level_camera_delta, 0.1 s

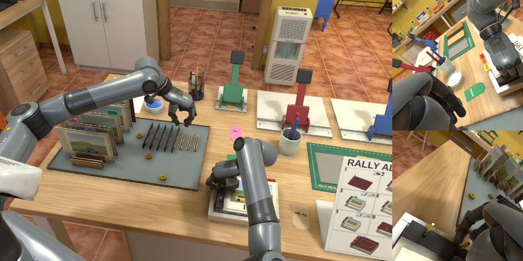R 108 821 642, -1 100 -1, -94 0 33, 9, tips 17 28 108, 25 62 110, 6 45 63, -14 43 57. L -32 650 794, -1 100 3, -99 -1 -10, 13, tips 17 -32 123, 25 -62 125, 6 -61 124, -13 -41 66. Base. Camera 870, 2 65 76, 100 -3 0

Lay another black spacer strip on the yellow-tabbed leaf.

R500500500500500500503t500497500i500503500m500500500r500499500 L464504525500482499500t500500500i500500500m500500500r500500500 B500500500
